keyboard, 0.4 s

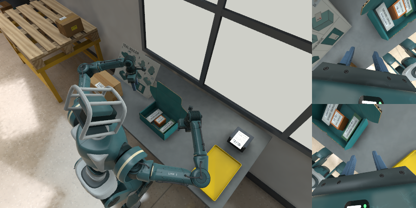R 162 1055 625, -15 96 22, 99 13 11, 49. L -152 1024 959, 12 99 -11, -13 -9 -99, 55. Base. Camera 1234, 0 79 61, 100 1 0

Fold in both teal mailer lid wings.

R> d44 r16 w64 i23 q29 j4 x10 L> d86 r56 w16 k3 e29 l14
